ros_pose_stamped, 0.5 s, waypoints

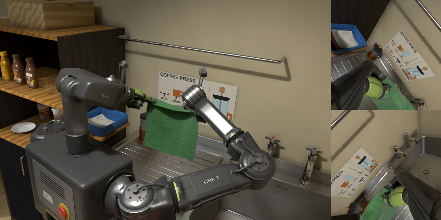R 527 -46 390, 39 80 -46, 71 -58 -40, 0, tips 13 38 125, 17 51 126, 7 45 63, -10 43 56, -22 42 51. L 475 137 388, 74 -57 -36, -43 -81 40, 0, tips 15 -35 125, 17 -47 124, 7 -45 63, -10 -43 56, -22 -42 51. Base. Camera -360 -609 832, 72 57 -40, 64 -77 4
right_pose: {position: {x: 0.5268, y: -0.0462, z: 0.3897}, orientation: {x: -0.810, y: -0.269, z: -0.367, w: 0.370}}
right_gripper: {position: 0.0000}
right_thumb: {thumb_x: 0.0130, thumb_y: 0.0379, thumb_z: 0.1251}
right_index: {index_x: 0.0168, index_y: 0.0511, index_z: 0.1256}
right_middle: {middle_x: 0.0065, middle_y: 0.0450, middle_z: 0.0626}
right_ring: {ring_x: -0.0100, ring_y: 0.0428, ring_z: 0.0562}
right_little: {little_x: -0.0217, little_y: 0.0417, little_z: 0.0506}
left_pose: {position: {x: 0.4751, y: 0.1367, z: 0.3883}, orientation: {x: 0.819, y: -0.087, z: 0.485, w: 0.294}}
left_gripper: {position: 0.0000}
left_thumb: {thumb_x: 0.0148, thumb_y: -0.0351, thumb_z: 0.1250}
left_index: {index_x: 0.0173, index_y: -0.0475, index_z: 0.1244}
left_middle: {middle_x: 0.0065, middle_y: -0.0449, middle_z: 0.0626}
left_ring: {ring_x: -0.0101, ring_y: -0.0434, ring_z: 0.0555}
left_little: {little_x: -0.0219, little_y: -0.0420, little_z: 0.0506}
base: {forward: 0.0000, left: 0.0000, turn_left: 0.000}

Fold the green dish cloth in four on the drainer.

right_pose: {position: {x: 0.5223, y: -0.0449, z: 0.3249}, orientation: {x: -0.813, y: -0.284, z: -0.338, w: 0.380}}
right_thumb: {thumb_x: 0.0165, thumb_y: 0.0561, thumb_z: 0.1187}
right_index: {index_x: 0.0197, index_y: 0.0349, index_z: 0.1191}
right_middle: {middle_x: 0.0066, middle_y: 0.0442, middle_z: 0.0632}
right_ring: {ring_x: -0.0105, ring_y: 0.0425, ring_z: 0.0560}
right_little: {little_x: -0.0213, little_y: 0.0410, little_z: 0.0511}
left_pose: {position: {x: 0.4613, y: 0.1359, z: 0.3229}, orientation: {x: 0.824, y: -0.067, z: 0.475, w: 0.302}}
left_thumb: {thumb_x: 0.0161, thumb_y: -0.0535, thumb_z: 0.1186}
left_index: {index_x: 0.0201, index_y: -0.0326, index_z: 0.1178}
left_middle: {middle_x: 0.0065, middle_y: -0.0446, middle_z: 0.0632}
left_ring: {ring_x: -0.0102, ring_y: -0.0437, ring_z: 0.0553}
left_little: {little_x: -0.0213, little_y: -0.0411, little_z: 0.0514}
base: {forward: -0.0001, left: 0.0001, turn_left: 0.000}
